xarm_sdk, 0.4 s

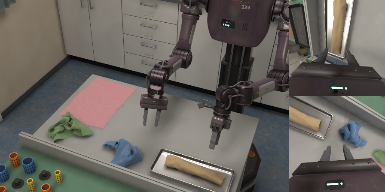R 628 -211 979, 37 0 -93, 45 -88 18, 39. L 634 71 973, 47 0 -88, -88 0 -47, 60. Base. Camera 1717 273 2069, -71 -33 -62, -42 91 -1
right.set_servo_cartesian([627.8, -211.5, 978.9, 168.9, -18.8, 30.6])
right.set_gripper_position(300)
left.set_servo_cartesian([633.5, 71.4, 972.7, -151.7, -0.1, -90.3])
left.set_gripper_position(464)
base.move(0.0, 0.0, 0.0)

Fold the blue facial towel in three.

right.set_servo_cartesian([637.0, -253.0, 964.5, 174.4, -19.2, 14.6])
right.set_gripper_position(269)
left.set_servo_cartesian([633.4, 71.6, 972.8, -151.7, -0.2, -90.3])
base.move(0.1, 0.0, 0.0)
